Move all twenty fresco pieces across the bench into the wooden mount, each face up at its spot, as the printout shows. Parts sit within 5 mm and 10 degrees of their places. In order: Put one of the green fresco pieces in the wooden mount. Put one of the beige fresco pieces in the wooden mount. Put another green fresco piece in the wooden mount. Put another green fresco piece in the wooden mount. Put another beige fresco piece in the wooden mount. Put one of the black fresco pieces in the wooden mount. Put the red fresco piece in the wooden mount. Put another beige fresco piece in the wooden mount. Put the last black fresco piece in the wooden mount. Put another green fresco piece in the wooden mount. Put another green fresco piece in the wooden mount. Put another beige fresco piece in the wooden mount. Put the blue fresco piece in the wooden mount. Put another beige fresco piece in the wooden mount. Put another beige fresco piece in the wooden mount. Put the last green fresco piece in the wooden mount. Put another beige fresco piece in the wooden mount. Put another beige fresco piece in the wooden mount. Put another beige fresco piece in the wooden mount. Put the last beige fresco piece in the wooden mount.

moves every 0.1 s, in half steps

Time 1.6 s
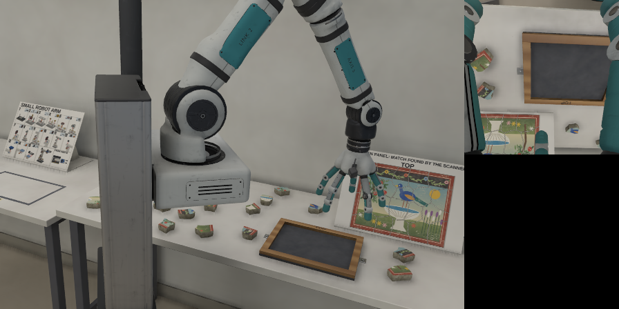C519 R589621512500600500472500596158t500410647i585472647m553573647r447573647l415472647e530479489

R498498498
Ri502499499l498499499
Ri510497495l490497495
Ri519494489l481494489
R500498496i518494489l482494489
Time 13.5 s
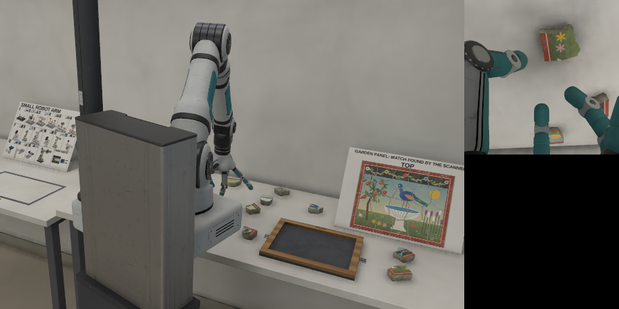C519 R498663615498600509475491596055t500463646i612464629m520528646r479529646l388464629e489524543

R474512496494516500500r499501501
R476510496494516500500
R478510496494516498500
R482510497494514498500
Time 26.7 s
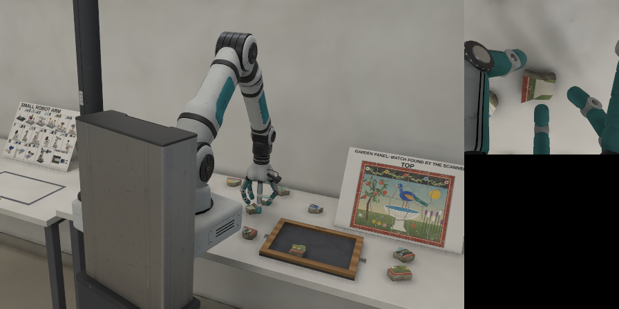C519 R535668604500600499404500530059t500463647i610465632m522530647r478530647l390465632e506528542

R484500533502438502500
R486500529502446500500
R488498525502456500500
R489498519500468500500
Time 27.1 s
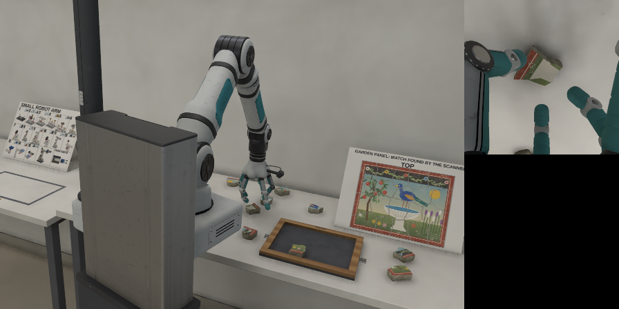C519 R532668611500600500400500492059t500463647i610465632m522530647r478530647l390465632e505531546

R493500513500480500500
R496500506500490500500
R498498502502496500500
hold
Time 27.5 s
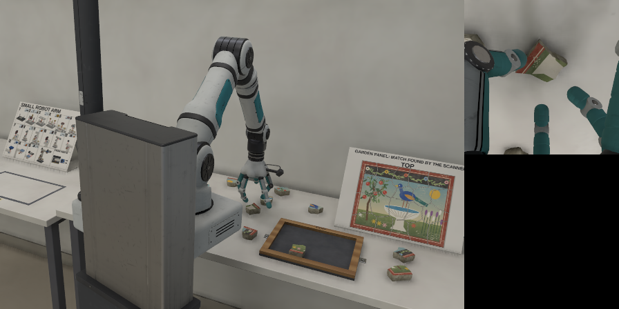C519 R531668613500600500401500484059t500463647i610465632m522530647r478530647l390465632e504532547

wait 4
R502496496
hold
hold
hold
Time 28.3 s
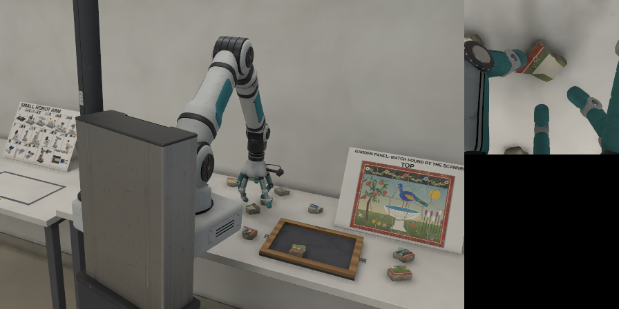C519 R531668612500600500401500485059t500463647i610465632m522530647r478530647l390465632e504532547

R502512498500498500500
R502528496500496500500
R500540494500496500500
R500544494
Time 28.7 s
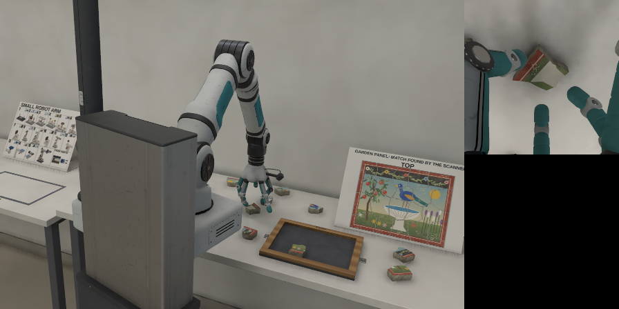C519 R531673612500600500402500483059t500463647i610465632m522530647r478530647l390465632e505535549

R500538496500498500500
R500526498
R500512498
hold
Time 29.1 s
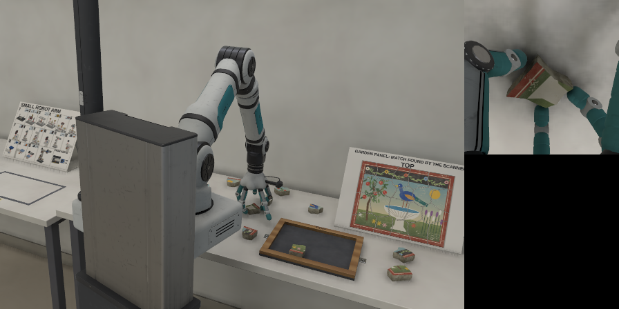C519 R531680612500600500402500482059t500463647i610465632m522530647r478530647l390465632e506539552

hold
Rt500503500i503499497m498498500r501498500l497499497
R502496498t500506500m496495500r503495500
hold
Rt500506500m496495500r504495500
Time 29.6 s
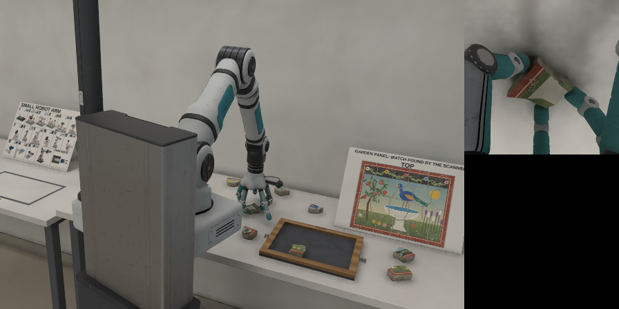C519 R531680612500600500402500482050t500468647i610465632m520527647r480527647l390465632e506539552

Rt500506500m496495500r504495500
Rt500501499m499499499
Rt500504498m498496498r502498498
Rt500507497i501500499m496494497r504496497l499500499
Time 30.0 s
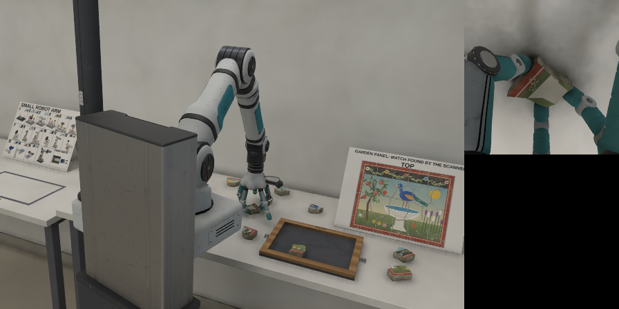C519 R531680612500600500402500482045t500469647i610465632m519525647r482524647l390465632e506538551

Rt500511495i497501503m494492496r505494496l503501503
R500494498t500510496i494502505l506502505
R500474498i494502505l506502505
R502454496i494501504l506501504
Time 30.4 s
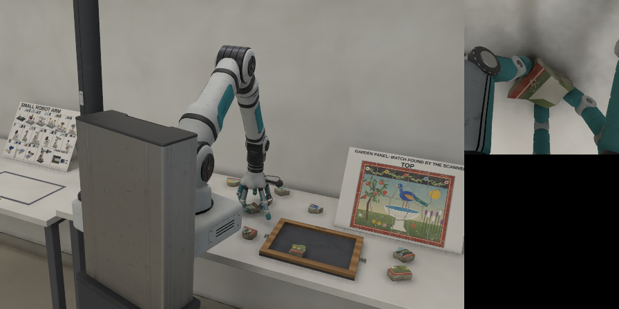C519 R531678612500600500402500482044t500471646i605466636m518525647r483524646l395466636e506537551

R507448485500504500500i495501503l505501503
R514454471500508500500
R523464454500520500500i495502503l505502503
R532476439500532500500i493502504l507502504
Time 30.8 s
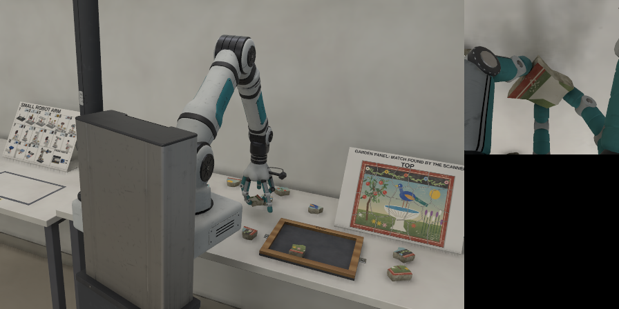C519 R534668607500600500401500489044t500471646i599468640m518525647r483524646l401468640e506530544

R537484431500546500500
R539488427500558500500i495502503l505502503
R540492425500564500500i496502502l504502502
R540494425500566500500
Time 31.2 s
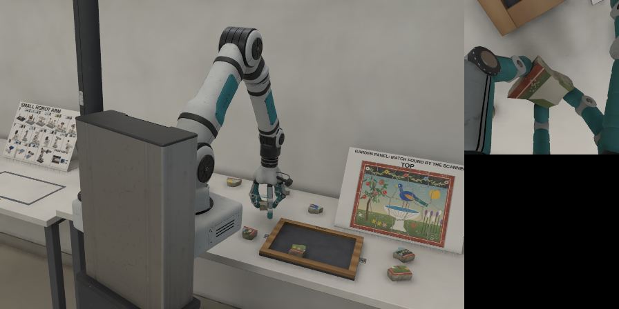C519 R543666591500600500405500530044t500471646i592470644m518525647r483524646l408470644e510524536

R538496425500566500500
R539498427500566500500i498500501l502500501
R539498427498566500500
R541498427498564500500
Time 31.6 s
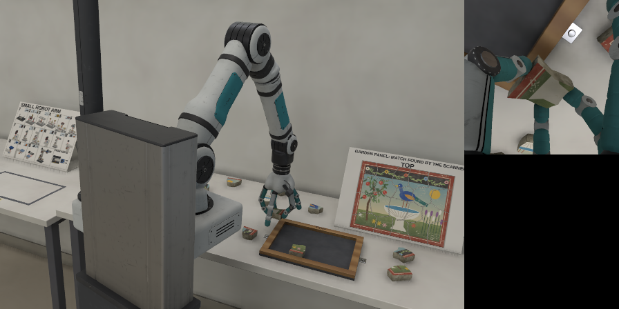C519 R551666576500600500431500573044t500471646i590471645m518525647r483524646l410471645e514521528

R538498425500564500500
R538498425500566500500
R538498425500566500500
R538500425498566500500
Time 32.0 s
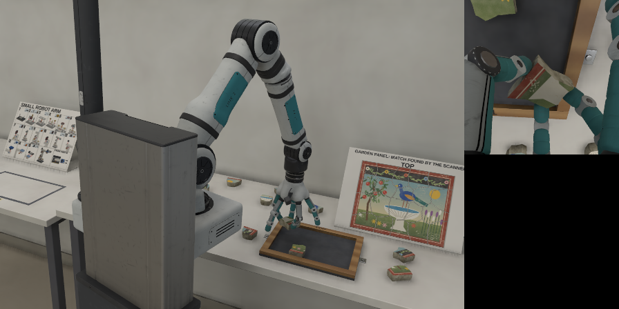C519 R560666560500600501474499597044t500471646i589471645m518525647r483524646l411471645e518519521

R539500427498566500500
R539500427500564500500
R539502429500564500500
R537504431498564500500
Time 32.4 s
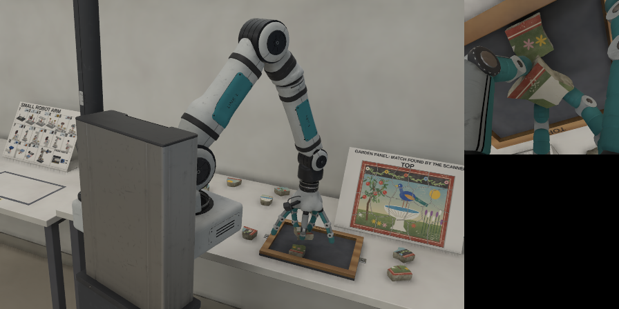C519 R569666544499600501524499597044t500471646i589471645m518525647r483524646l411471645e523518513

R530508442498558500500
R522510452500548498500
R516512469500534498500
R507514481500520500500
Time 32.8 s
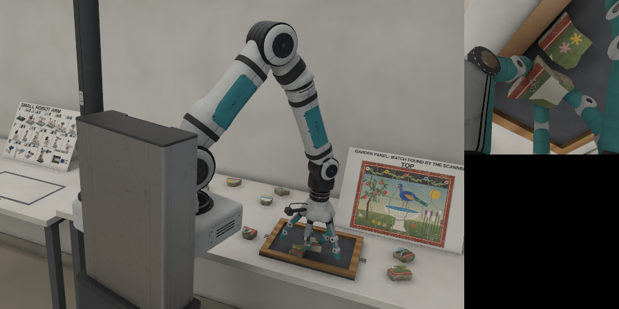C519 R574669534500600501557500582044t500471646i589471645m518525647r483524646l411471645e527519509

R503510492
R500502496498502500500
hold
hold
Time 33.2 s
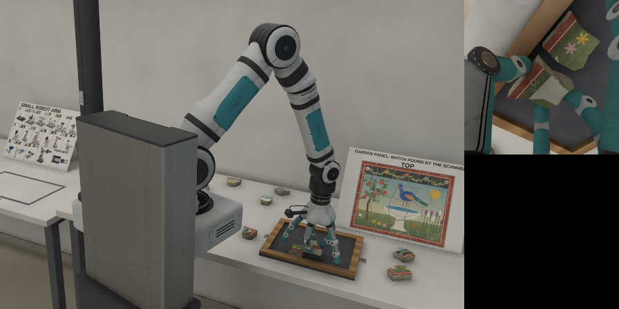C519 R575670533499600500560501580044t500471646i589471645m518525647r483524646l411471645e528520509

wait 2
R500498500
hold
R498498500
hold
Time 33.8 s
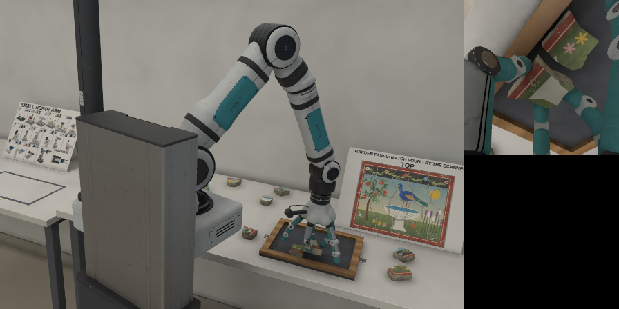C519 R574670533499600500560501580044t500471646i589471645m518525647r483524646l411471645e528520510

hold
Rm495491496r505495498
R500502498502502500500
R500506498
R498508498500502500500
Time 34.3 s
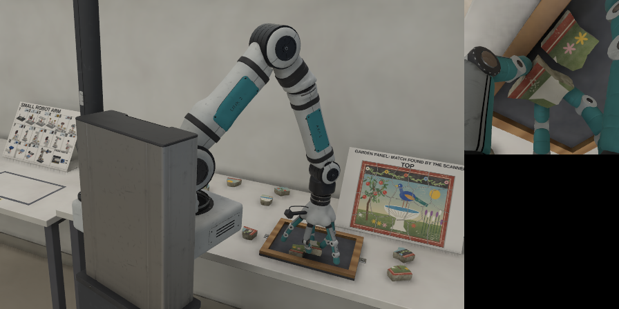C519 R575671533499600501561500579044t500470646i589471645m519524647r483524646l411471645e529521510

R498508498
R498508498
R500508498
R500508498
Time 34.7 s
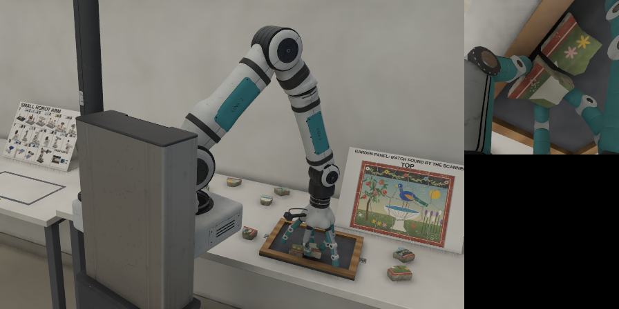C519 R574673533499600500561500579044t500470646i589471645m519524647r483524646l411471645e530522510

R500506500
R500506500
R498508498
R498508498
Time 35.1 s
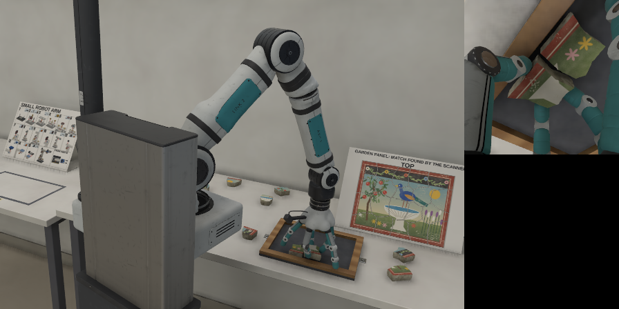C519 R575675534499600500561500579044t500470646i589471645m519524647r483524646l411471645e531523511

R498508498
R500506498
hold
hold
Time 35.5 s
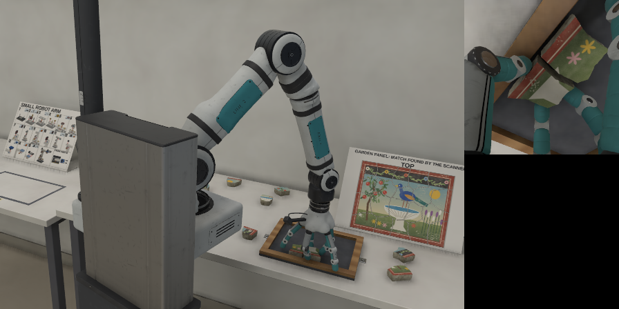C519 R575677533499600500562500579044t500470646i589471645m519524647r483524646l411471645e532524511

R498498498
Rt501509497m493492496r503495498
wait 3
Rt501507497m495492497
R500500500t500503499m498497499r502498499
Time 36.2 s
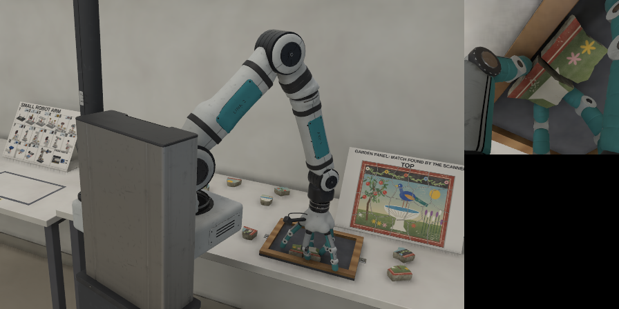C519 R574677533499600500561500579044t500471647i589471645m518525647r482524647l411471645e532524511

Rt500499500m501500500r500501500
Rm500501500
Rt500499500m500501500r499501500
Rt500499500m500501500
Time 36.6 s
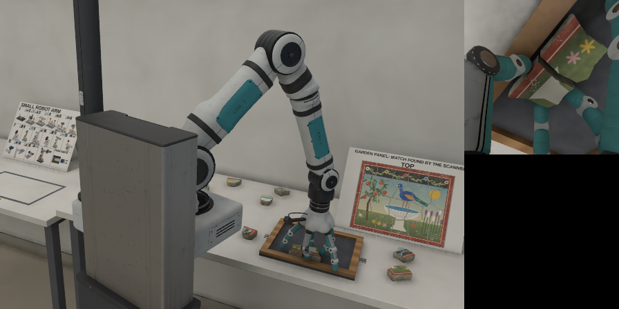C519 R575677534499600500561500579047t500469647i589471645m519527647r482525647l411471645e532524512

Rt500497500m501501500r498502500
Rt500495500m502502499
hold
R498498498t500496501m501501500r499501500
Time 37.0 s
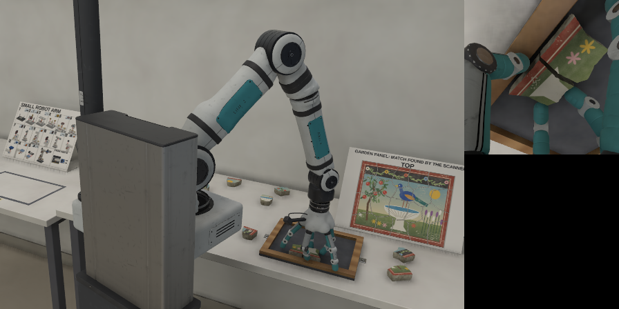C519 R575677534499600500561500579052t500466646i589471645m520528647r480527647l411471645e532524512

hold
hold
R498478498t500498500r499501500
R494456500t500494500i511496494m502503500r497504500l489496494
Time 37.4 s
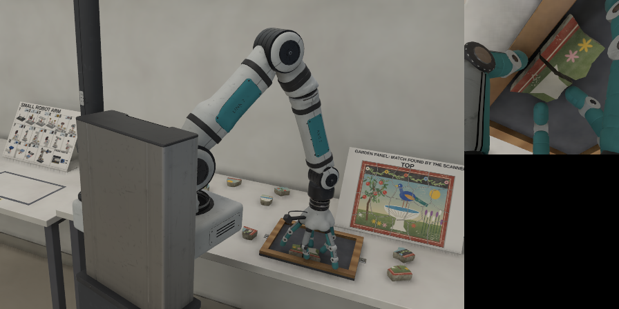C519 R574674534499600500561500579055t500463647i590471645m521529647r479528647l410471645e531523511

R481452507500494500500t500493500i516495490m504506500r496507500l484495490
R463462513500484500500t500495500i516495489l484495489
R443472520500470500500i512497491l488497491
R432480527500456500500i509497493l491497493
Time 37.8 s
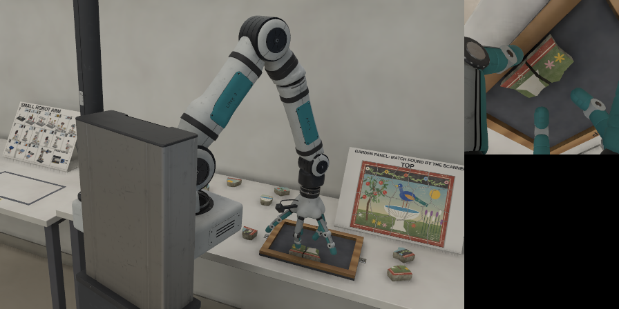C519 R565666537500600500548500588068t500457647i607465634m525534647r476534647l393465634e522516510

R426488530500444502500i506498495l494498495
R424492528502436502500
R424496528502432500500i501500499l499500499
R426498528500432500500i503499497l497499497
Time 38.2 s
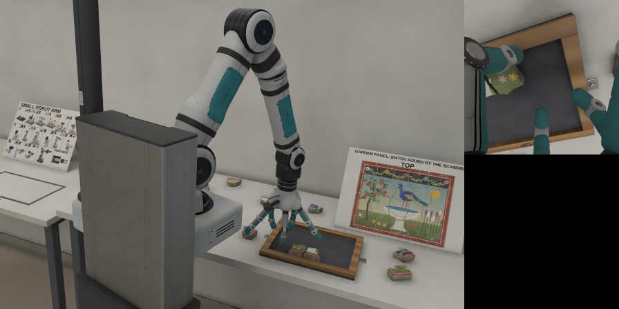C519 R548665544500600500501500600069t500457647i610464632m525535647r475534647l390464632e513513512

R424502528500432502500
R426502528502432502500
R426502526502432500500
R424502526500432500500
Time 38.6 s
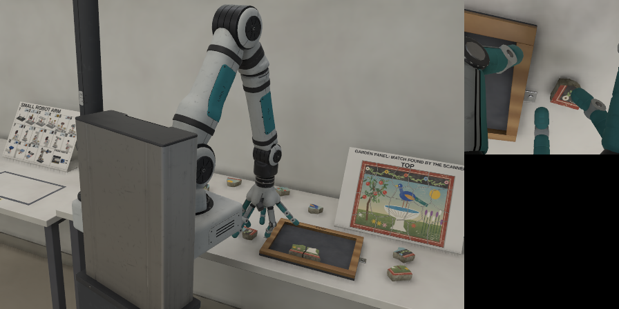C519 R532666550500600500451500587069t500457647i611464631m525535647r475534647l389464631e506511516

R424502528500432502500
R426502528500432502500
R426502528502434502500
R424502528502434502500
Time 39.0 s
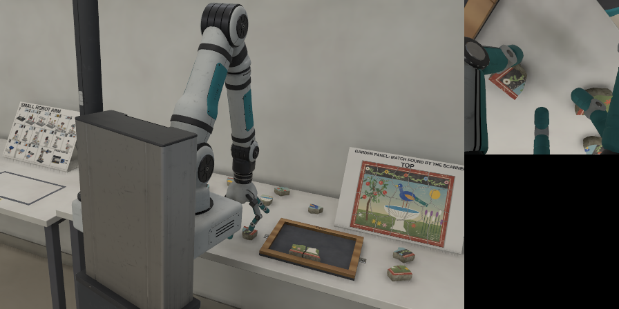C519 R515666556500600499414500551069t500457647i611464631m525535647r475534647l389464631e498510520

R426502528502432500500
R426502528500432500500
R428502526500432502500
R432502525500434502500
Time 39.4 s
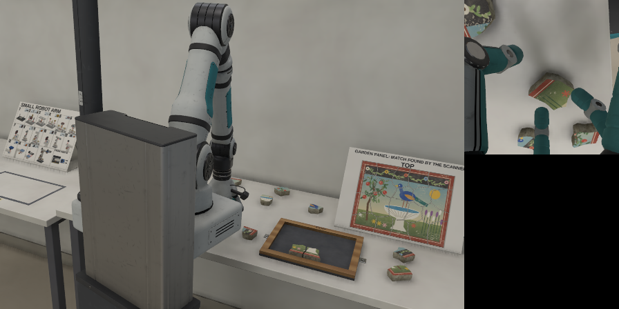C519 R499667563501600499400501502069t500457647i611464631m525535647r475534647l389464631e490511524

R441500520500442502500
R451500518500452502500
R463500513502466502500
R475500508502480502500
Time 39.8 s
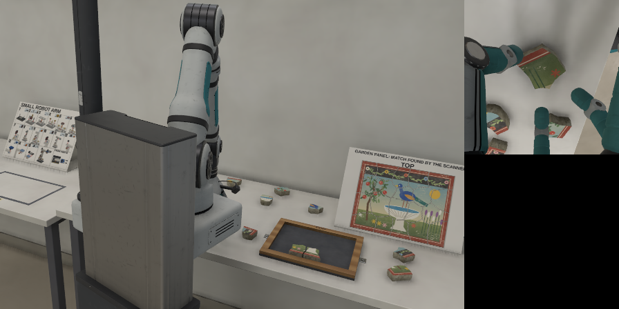C519 R489668566500600499405500470069t500457647i611464631m525535647r475534647l389464631e484511526

R488500503
R498498500500498500500
R500498498
hold
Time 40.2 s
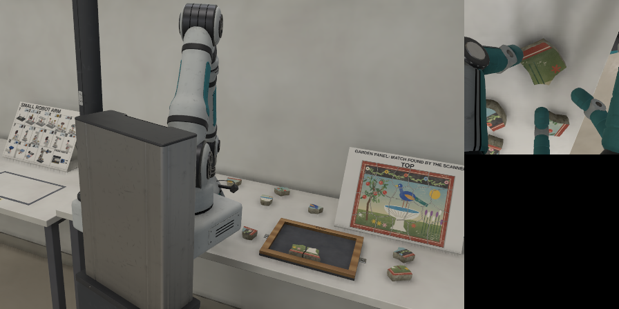C519 R488668567500600499405500468069t500457647i611464631m525535647r475534647l389464631e483511527

R502502498
R502512500500502500500
R502526500500506500500
R502540500
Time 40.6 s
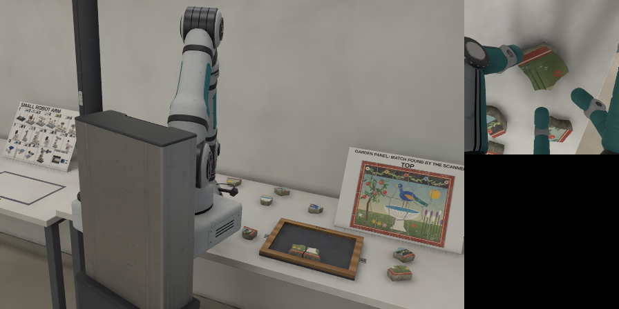C519 R488672567500600499405500470069t500457647i611464631m525535647r475534647l389464631e484513530

R502546500
R500538498502502500500
R500524498
R500512496
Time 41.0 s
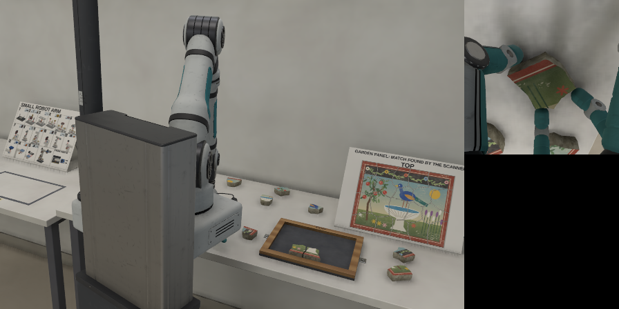C519 R488679567500600500404500471069t500457647i611464631m525535647r475534647l389464631e485519538

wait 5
R502498498
hold
hold
hold
R500498496t500504500i501500498m497496500r502496500l499500499
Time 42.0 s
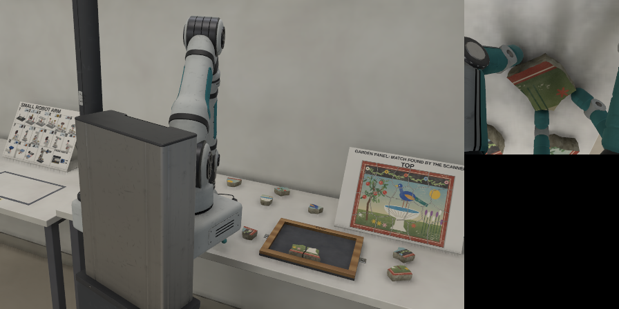C519 R488680567500600500404500471069t500458647i611464631m525535647r475534647l389464631e485519538

Rt500506500m497495500r503495500
Rm497495500r503495500
Rt500506500i503499497m496495500r504495500l498499498
Rt500506500m496495500r504495500
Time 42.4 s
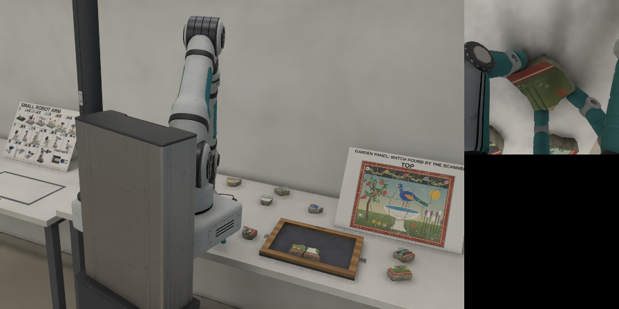C519 R488680567501600500404500471056t500464647i609465633m521529647r479529647l389464631e485519538

Rt500501500m496495500r501499500
R502486498t500503498m498497498r502497498
R502466498t500507497i501499499m497495497r504495497l501500500
R510450495500502502500t500511496i498501502m496494497r505493497l504502504
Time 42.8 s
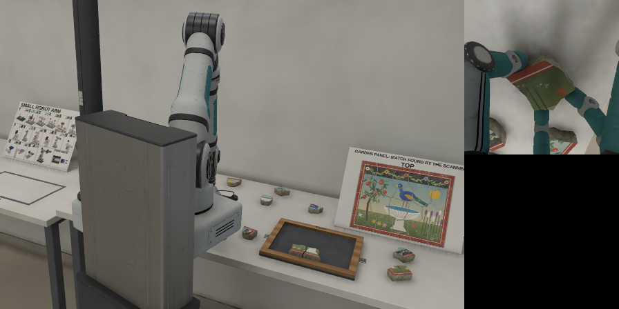C519 R489675567500600500404500471054t500464647i609464633m520528647r480528647l390464632e485517535

R523446488500504502500t500511496i495502504m496493497r505493497l507502506
R549456478500514500500i493502505l506502505
R574470470500526500500i494502505r504492497l506502504
R589480463500540500500i494502504l504502503
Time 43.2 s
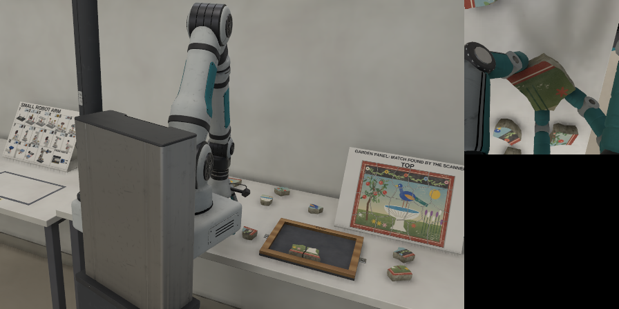C519 R501667562499600500401499485053t500465646i603467638m520527647r480528646l398467639e489511524

R595488461498552500500i494502504l503501502
R595494461498560498500i496501503l505502503
R597496461500564498500i495501503
R597498461500564498500i497501502l504501503
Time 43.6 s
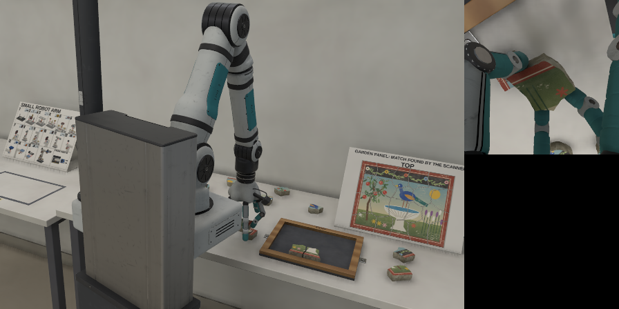C519 R522666554499600500405499530053t500465646i597468642m520527647r480528646l403469641e499510519

R597498461498564498500i499500500r503492498l505501502
R597498461498562498500i500501500l503501501
R597500461500562498500i499500500l500500499
R597500461500564498500i497501501l503501501
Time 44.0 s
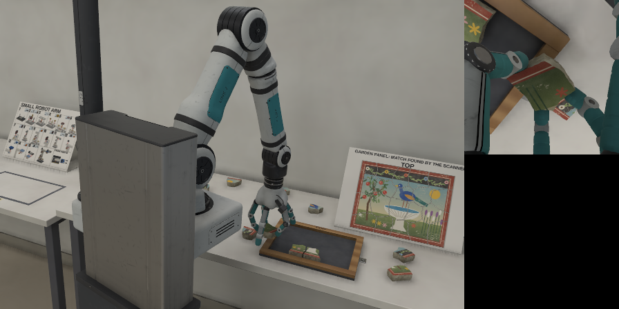C519 R543666546499600500429499570053t500465646i595469643m520528647r480528647l406469643e509512515

R597500461498564500500r504492497l505501502
R597498461498562500500i496501502
R597500461498562498500i496501502
R597500461498564498500
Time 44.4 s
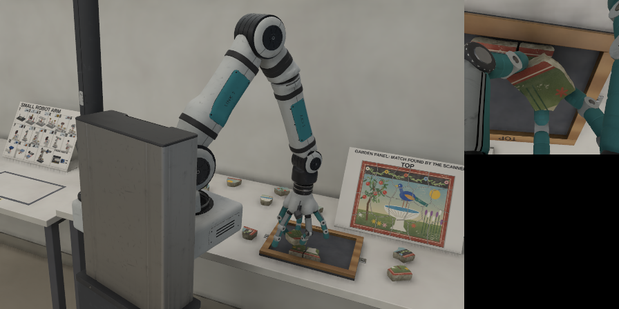C519 R564666538499600500469500595053t500465646i590470645m520528647r480528647l411471645e519515511

R595502461498564498500
R589504463500560498500
R580508468500554498500
R562512473500542498500
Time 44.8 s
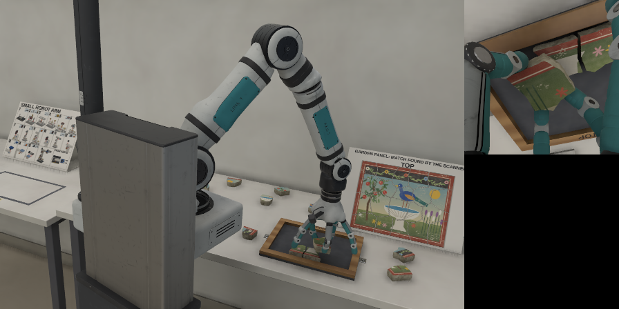C519 R583667531499600500512500599053t500465646i589471645m520528647r480528647l411471645e529521508

R539518483498526498500
R517514491498514498500r503491497
R504506498500506500500
hold
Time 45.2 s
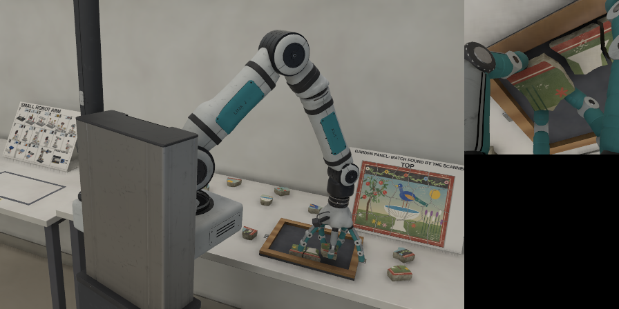C519 R587670530499600500522501598053t500465646i589471645m519528646r479528647l411471645e534524507

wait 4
R498498500
hold
hold
hold
R498500500m498493498
R498504500500502498500
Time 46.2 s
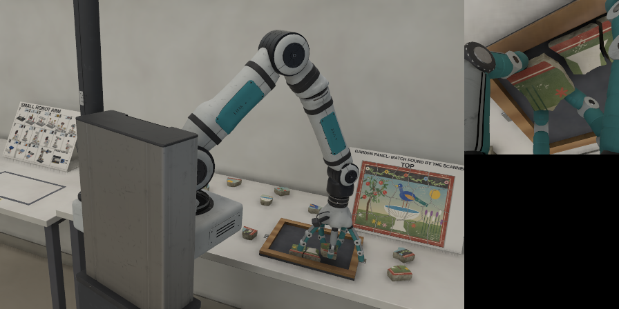C519 R587670530499600499521501598053t500465646i589471645m519528646r479528647l411471645e534524508

R498508500
R498508500
R498508498
R498508498
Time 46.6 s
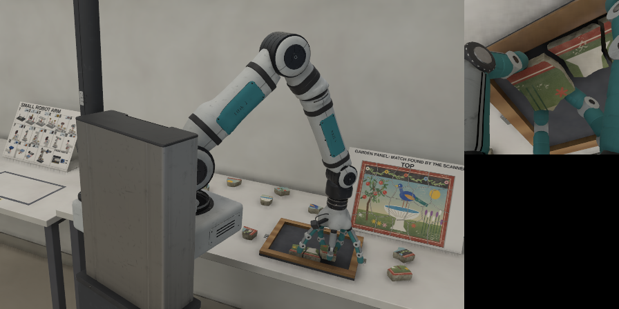C519 R587673530500600499522501598053t500465646i589471645m520527647r479528647l411471645e535525508

R498508498
R500506500
R500506500
R498508498
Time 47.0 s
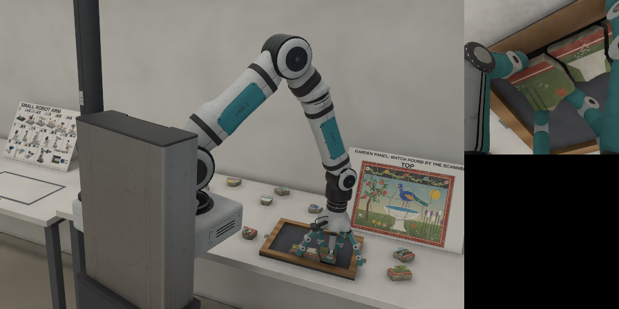C519 R587675530500600499522501598053t500465646i589471645m520527647r479528647l411471645e536526509

R498508498
R498508498
R500506498
hold
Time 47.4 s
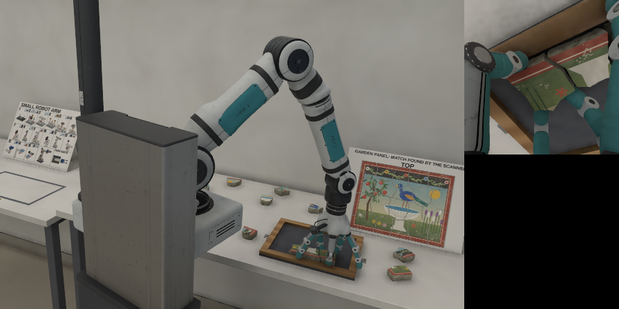C519 R587677530500600499522501598053t500465646i589471645m520527647r479528647l411471645e537528509

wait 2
Rt500505499m499496499r502495499
Rt500501500m500499500r500499500
Rt500499500m500501500r499500500
Rm501501500r499500500
Rt500499500r499501500
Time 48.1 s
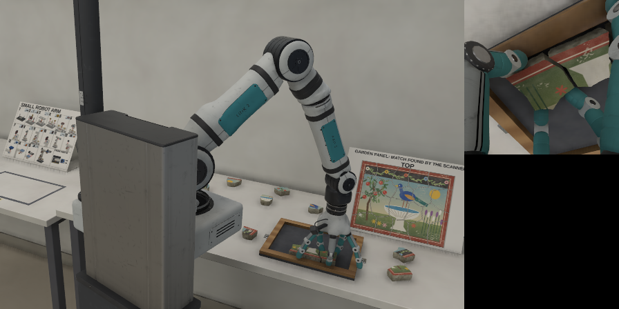C519 R587677530500600499522501598056t500463647i589471645m520529647r478529647l411471645e537528509

Rt500499500m501501500
Rt500496500i502500499m502503500r498503500l498500499
Rt500495500r498503499
hold
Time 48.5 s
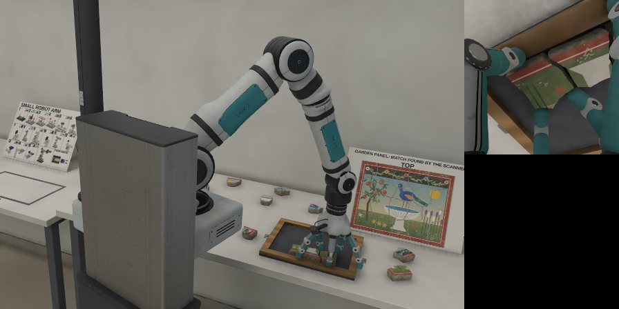C519 R587677530500600499522501598063t500460647i591471644m522532647r476532647l410471644e537528509

Rt500497500r499501500
hold
hold
R500476498t500501500i522493485m500499500r501499500l478493485
R506456498500498500500m500498499r502498499
